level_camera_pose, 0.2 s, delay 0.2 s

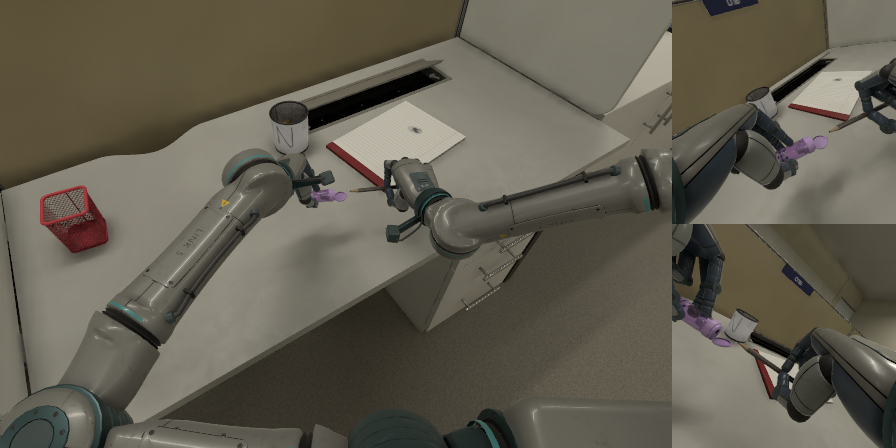R 107 558 539, -25 82 51, -16 -56 82, 0, tips 18 38 104, 20 53 103, 7 33 73, -8 29 66, -17 31 59. L -38 542 506, 33 93 15, 14 11 -98, 17, tips 15 -29 122, 23 -62 123, 6 -61 123, -8 -28 64, -17 -31 56. Camera 654, 1 78 63, 100 -1 0
R527639385475582551484444582000t500500500i500500500m500500500r500500500l500500500 L491636376533593515514511402017t500500500i500500500m500500500r500500500l500500500

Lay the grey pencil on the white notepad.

R522639384474582551484444581000t500502498i501495497r499500498l501500501 L490636376533593515514511402003t502473489i498513496m499515493r500500499l500500501
